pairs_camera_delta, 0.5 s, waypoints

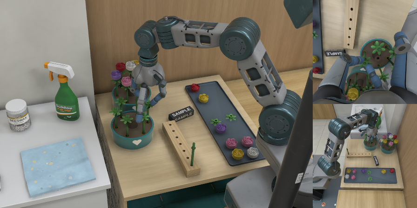R -29 -12 1444, -2 78 63, -96 -18 20, 13, tips 0 -16 157, 107 0 150, 0 16 157, -109 0 150. Base. Camera 1059, 2 -78 -63

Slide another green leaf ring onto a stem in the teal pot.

position x=+0 y=+8 z=+8 grip=-13 thumb thumb_x=+0 thumb_y=+2 thumb_z=-1 index index_x=+0 index_y=+0 index_z=+0 middle middle_x=+0 middle_y=-5 middle_z=-2 ring ring_x=+1 ring_y=+0 ring_z=+0 | base forward=+0 left=+0 turn_left=+0.0
